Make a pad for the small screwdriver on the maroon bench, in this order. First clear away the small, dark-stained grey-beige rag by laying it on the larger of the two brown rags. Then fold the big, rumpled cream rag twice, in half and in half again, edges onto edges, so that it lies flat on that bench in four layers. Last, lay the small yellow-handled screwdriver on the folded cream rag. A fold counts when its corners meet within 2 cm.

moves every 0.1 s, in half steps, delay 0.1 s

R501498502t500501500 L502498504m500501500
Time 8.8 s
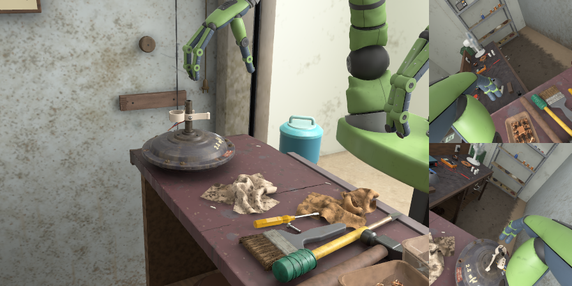C522 R506557493500600500410500455118t515472641i523610644m506610644e595477569 L569545384500600500590500544118t515527641i523390644m506390644e671480446

R504502503500498500500t500506502i500494500m500494500 L493504513500504500500t500495502i500506500m500506500
R507506501500494500500t500511502i500488500m500488500 L478512527500512500500t500489502i500512500m500512500
R513512500500490500500t500511504i500488500m500488500 L455526548499522498500t500489502i500512500m500512500
R517518498502486499500t500512501i500488500m500488500 L435540570499532498500t500491503i500512500m500512500
R523524497501482497500t500510500i500488500m500488500 L418550585500538496500t500490500i500512500m500512500
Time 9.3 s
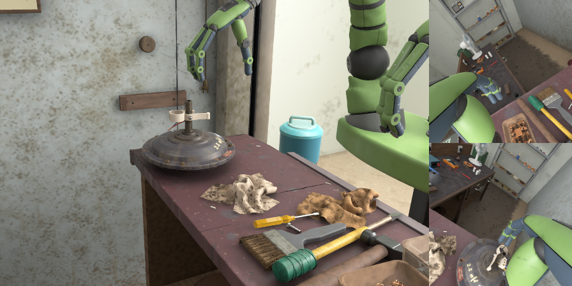C522 R507558492500600500412500453102t515482644i523599644m506600644e595476570 L566547387500600500592500540102t515518643i523401644m506401644e670480445

R527530495501480497500t500506498i500488500m500488500 L412556595500542496500i500512500m500512500
R531532495501476497500t500505499i500488500m500488500 L407558598500544496500t500495498i500512500m500512500
R535536493503474496500t500505501i500488500m500488500 L406558601499546498500t500496500i500512500m500512500
R535536493503474496500t500507499i500488500m500488500 L406558601499546498500t500493499i500512500m500512500
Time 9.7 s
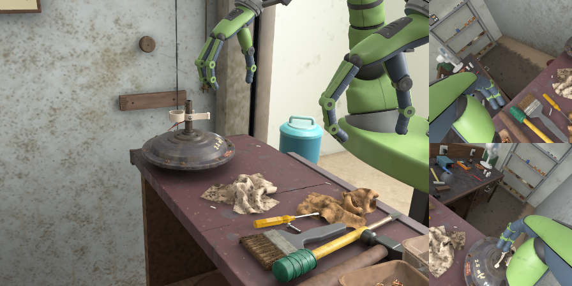C522 R511563491501600501417502444080t515490646i523585644m506585644e593476572 L552556401503600499598497518079t515510646i523415644m506415644e661482442

R535538493503474496500t500508499i500488500m500488500 L406560601501546497500t500490499i500512500m500512500
R535536493503474496500t500506500i500488500m500488500 L406560601501544497500t500493501i500512500m500512500
R535536493501472497500t500509501i500488500m500488500 L406560601501544497500t500491501i500512500m500512500
R535536493504472498500t500512502i500488500m500488500 L408558600501544497500t500488502i500505500m500505500
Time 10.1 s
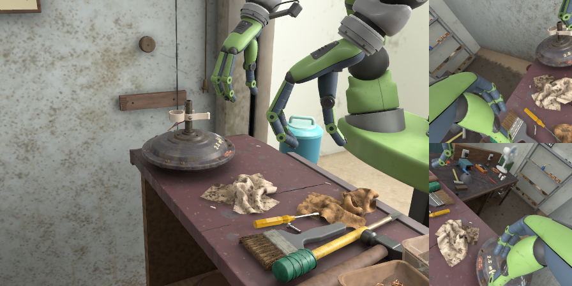C522 R516569490503600503427504432056t515498645i523569644m506570644e590477574 L536566417505600498600495492056t515502645i523431644m506431644e648487438

R535536493501474497500t500512501i500494500m500495500 L408558600501546497500t500488501i500504500m500504500
R533534494503476496500t500512501i500496500m500496500 L406558601499546498500t500488501
R530532493501478497500t500512501m500498500 L406560601499546498500t500488500
R527528495501478497500t500512500 L410562596499544498500t500498500i500503499m500502499
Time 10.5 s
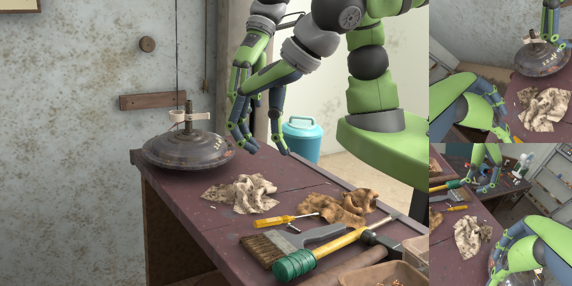C522 R522575489503600505438506422032t515513646i523559644m506560644e587478576 L521576432506600497594493467035t515488646i523438644m506438644e632495436

R525526496502480499500t500502500i500497499m500498499 L416566589501540497500t500496501i499504499m500502499
R521522496502484499500t499500500i500500499m500499500 L430570573501532497500t500499500i500500499m501500500
R519518497502486499500t499500500 L446574557499522498500t500497500i500498501m500499501
R516514496501490497500t500506500i500499500m500499500 L465568536500512500500
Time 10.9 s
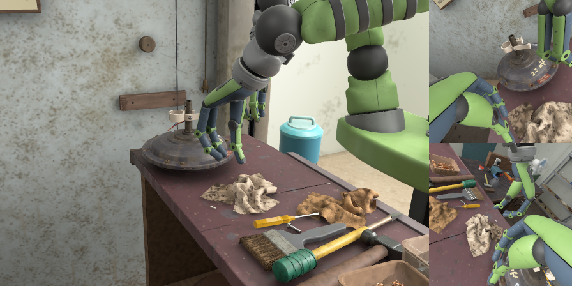C522 R525580488504600507447508416021t515520647i523556643m506557643e584479576 L507587447507600496584492446026t515481647i523441643m506440643e615507436

R514512497501490497500t500502500i500500501m500501500 L480558522
R511508499t500501500m500500499 L488540511
Rt500501500m500501500 L496522505
L499508503
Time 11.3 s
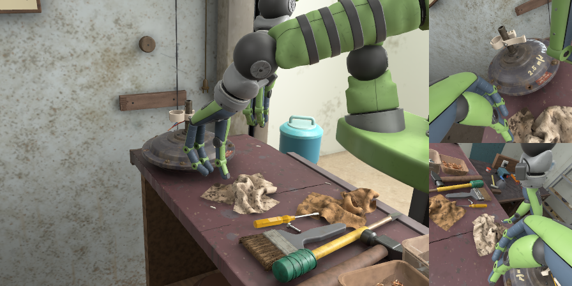C522 R528582487504600508452509413019t515523647i523557644m506557643e582479576 L502597452507600495581491442026t515480647i523439644m506439644e608513437

hold
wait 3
R503496501 L503496501
hold
hold
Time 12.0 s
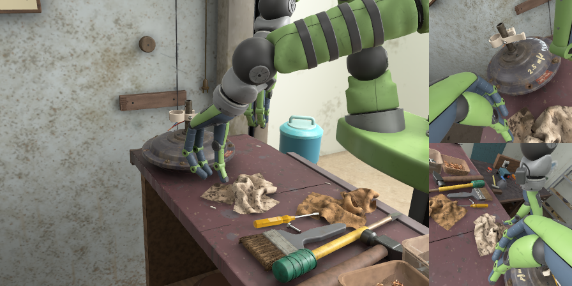C522 R528582487505600508452509413018t515524647i523557644m506557644e582479576 L501598452507600495581492442026t515480647i523439644m506439644e607514437

hold
L503500501
L505512502
L507526501
L507538501
